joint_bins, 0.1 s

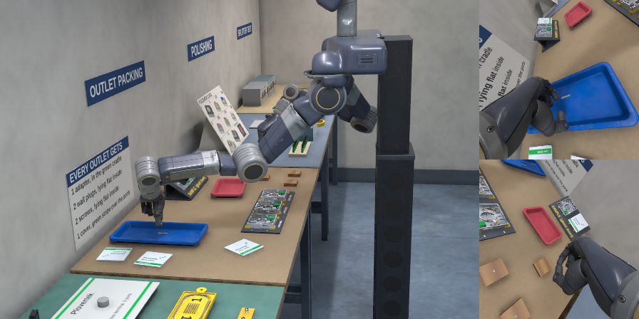R joints -65 -47 94 106 75 -77 -45, 346 -396 127, 1 0 -100, 87 49 0, 0, tips 18 39 106, 19 51 107, 6 43 69, -10 41 61, -21 40 55. L joints 7 52 28 40 15 -94 -98, 595 244 56, 0 0 -100, -28 96 0, 13, tips 17 -27 106, 18 -67 107, 6 -43 74, -10 -41 66, -21 -39 59. Torso joints 633. Base. Camera -10 1887 756, 20 -94 -28, -98 -19 -4

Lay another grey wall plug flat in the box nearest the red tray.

128 128 128 128 128 128 128 0 128 128 128 128 128 128 128 128 128 128 128 128 128 128 128 124 127 129 127 128 135 134 34 128 128 128 128 128 128 128 128 127 128 128 127 128 128 128 128 128 128 128
